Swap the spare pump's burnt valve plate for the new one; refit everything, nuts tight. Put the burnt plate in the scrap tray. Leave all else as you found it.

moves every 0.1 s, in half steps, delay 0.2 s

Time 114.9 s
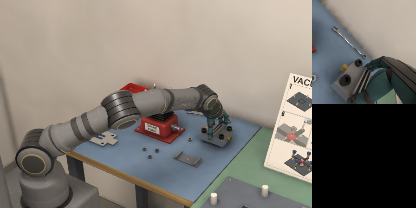C531 R540745609500600500557500582070t513499605i517581605m503582605e469677538

R500500500t501523500i500486501m500492500
Rt500505500i500497500m500498500
Rt500499500i500501500m500501500
Rt500499500i500501500m500501500
Rt500499500i500502500m500502500
Rt500498500i500502500m500502500
Rt500494499i500505499m500506500
R500498500t500493499m500505500
Rt500495499
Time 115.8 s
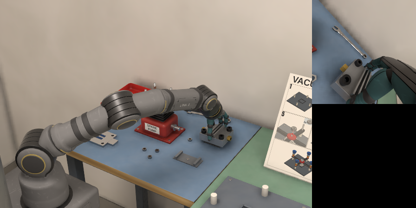C531 R540745609500600500557500582076t513496604i517585605m503585605e469677539

hold
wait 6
R500492500
R498474501
R493450503500502500500e489480494
R474424510500508500500
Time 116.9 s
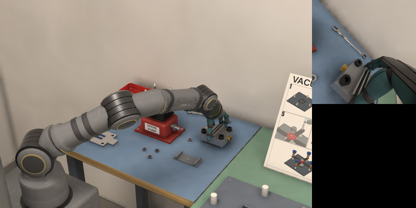C531 R540745609500600500557500582081t512489603i517589604m503589605e469677539

R453408517500512500500
R429400523500518500500
R412400529501520502500
R405404532499522503500
R401406534499524503500
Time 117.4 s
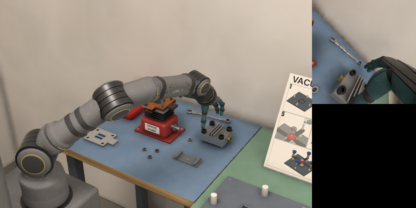C531 R535731611501600500561499579081t512489603i517589604m503589605e463668538

R399410534498524501500
R394418537500524500500
R387436538500524500500
R385458541500524500500
R388478539500522500500
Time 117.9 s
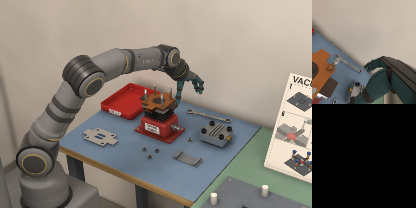C531 R515713618500600500573500568081t512489603i517589604m503589605e445652542

R403492533498518501500
R426502525501514502500
R450508516
R472508511501506502500
hold
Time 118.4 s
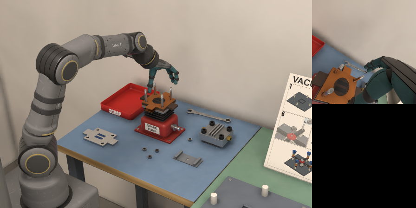C531 R495708625501600500582499557081t512489603i517589604m503589605e430645545

hold
hold
hold
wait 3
R503500501
hold
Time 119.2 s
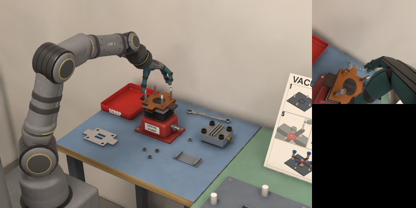C531 R491709627500600501583500555081t512489603i517589604m503589605e429645546

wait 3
Rt500502501i500494502m500509499
Ri501488503m500513498
Ri501479503m500511497
Ri502478502
Ri501478500
Ri500479497
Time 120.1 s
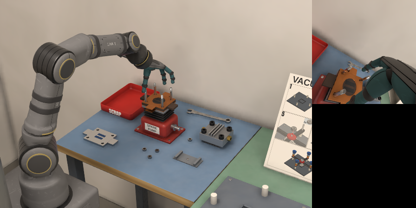C531 R491709627500600501583500555081t513491604i518573607m503601603e429645546

Ri499479495
Ri498480493
Ri498482491
Ri498487492
Ri499492493
